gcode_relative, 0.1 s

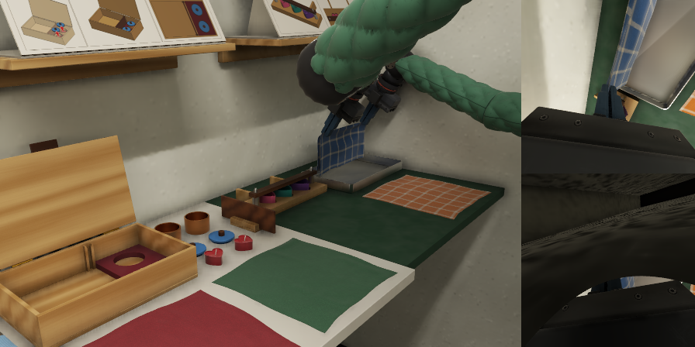R 987 -415 152, 50 12 -86, -84 -18 -52, 2. L 943 -209 155, 51 11 -85, -83 -18 -52, 2. Camera -91 787 475, 77 -56 -30, -60 -80 -2

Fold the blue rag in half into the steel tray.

T1 G91 G1 X10.2 Y2.7 Z-2.9 A0.0 B0.0 C0.0 S0.0
T2 G91 G1 X10.9 Y2.3 Z-3.0 A0.0 B0.0 C0.0 S0.0
